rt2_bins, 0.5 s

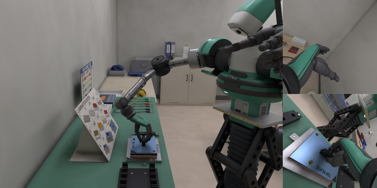R 369 -295 66, 6 25 -97, -91 40 5, 12, tips 15 33 124, 21 61 125, 4 61 125, -13 60 121, -28 58 110. L 507 375 585, 93 -21 -29, -25 -97 -8, 96, tips 15 12 123, 21 -106 124, 4 -106 125, -13 -107 122, -28 -104 102. Base. Camera 912 710 623, -45 -85 -26, -89 46 2

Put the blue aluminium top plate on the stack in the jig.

0 128 128 125 128 128 128 254 128 128 128 128 128 128 128 128 128 128 128 128 128 128 128 128 128 128 128 128 128 0 128 128 128 128 128 128 128 128 128 128 128 128 128 128 128 128 128 128
